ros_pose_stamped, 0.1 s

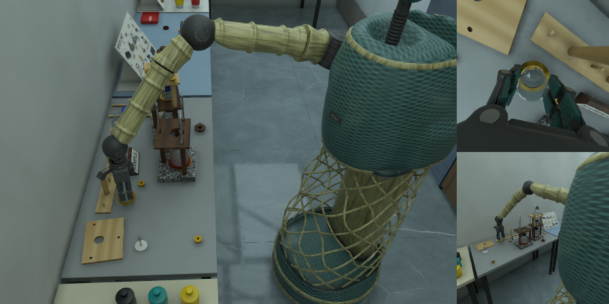R 919 -259 821, 1 0 -100, -13 -99 0, 52. Base. Camera 993 786 1972, -32 -65 -69, -91 42 2
pose: {position: {x: 0.9187, y: -0.2591, z: 0.8214}, orientation: {x: -0.998, y: 0.063, z: -0.004, w: 0.002}}
gripper: {position: 0.0518}
base: {forward: 0.0000, left: 0.0000, turn_left: 0.000}

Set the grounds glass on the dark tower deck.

pose: {position: {x: 0.9171, y: -0.2610, z: 0.8596}, orientation: {x: -0.998, y: 0.061, z: -0.003, w: 0.000}}
gripper: {position: 0.0393}
